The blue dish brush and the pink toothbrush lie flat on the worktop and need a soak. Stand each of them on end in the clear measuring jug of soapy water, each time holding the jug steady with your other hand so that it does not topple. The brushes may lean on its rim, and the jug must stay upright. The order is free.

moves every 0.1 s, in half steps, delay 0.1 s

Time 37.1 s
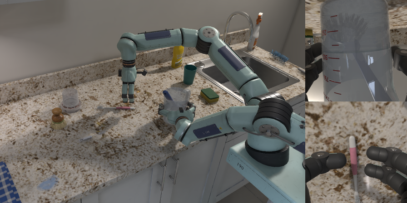C535 R487708552506599491497491400028t500474659i515524660m485524660e571629566 L542703536493526596400500493104t500565677i515439678m485438678e599628425

R500532498511484509500
R502516498
hold
hold
hold
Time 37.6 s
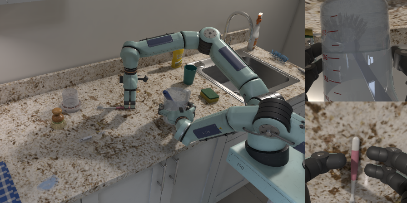C535 R487714552501600497507497400028t500474659i515524660m485524660e573630568 L542703536493526596400500493104t500565677i515439678m485438678e599628425

hold
R500502500
R498506500
R498510500500500502500
R500512498
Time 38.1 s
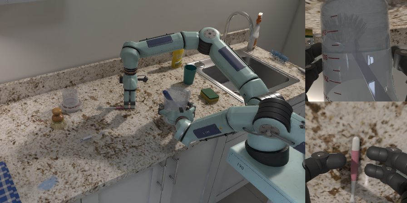C535 R486715552501600497507497400028t500474659i515524660m485524660e573631568 L542703536493526596400500493104t500565677i515439678m485438678e599628425

R502512498
R500512498e498514504
R500512500
R500510500
R500510500
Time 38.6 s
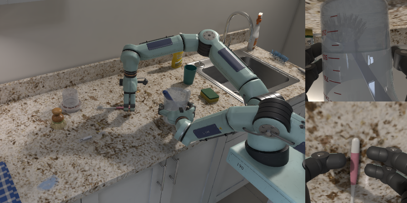C535 R486718552500600497507497400028t500474659i515524660m485524660e573634569 L542703536493526596400500493104t500565677i515439678m485438678e599628425

R500512498
R500512498
R500510500
R500510500
R500512500
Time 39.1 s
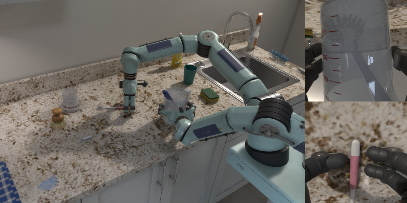C535 R486721552500600497507497400028t500474659i515524660m485524660e572635569 L542703536493526596400500493104t500565677i515439678m485438678e599628425

R500512500
R500498498
Rt500500501
hold
R502500500
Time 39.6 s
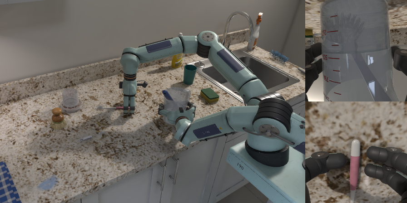C535 R486721552500600497507497400028t500474658i515525660m485524660e572635569 L542703536493526596400500493104t500565677i515439678m485438678e599628425

hold
hold
Rt500503500i500497500m500497500
Rt500505500i500495500m500495500
Ri500495500m500495500
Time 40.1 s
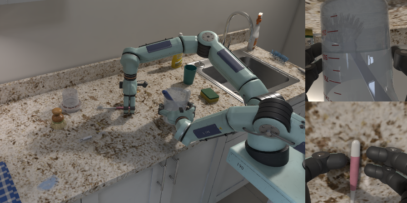C535 R486721552500600497507497400025t500475658i515523660m485523660e572635569 L542703536493526596400500493104t500565677i515439678m485438678e599628425

Rt500503500i500495500m500495500
Rt500503500i500495500m500495500
Ri500495500m500495500
Rt500503500i500495500m500495500
Rt500504500i500495500m500495500
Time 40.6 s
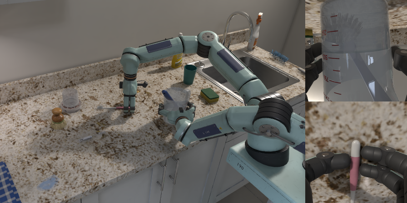C535 R486721552500600497507497400012t500481658i515516660m485515660e572635569 L542703536493526596400500493104t500565677i515439678m485438678e599628425

Rt500501500i500495500m500495500
Ri500499499m500499499
Rt500501498i500498498m500498498
Rt500503498
Rt500504499i500498499m500497499
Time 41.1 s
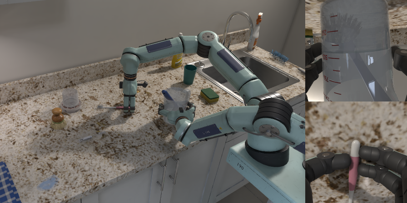C535 R486721552500600497507497400009t500481658i515513660m485513660e572635569 L542703536493526596400500493104t500565677i515439678m485438678e599628425

hold
hold
R500494500
R500488500
R500482500
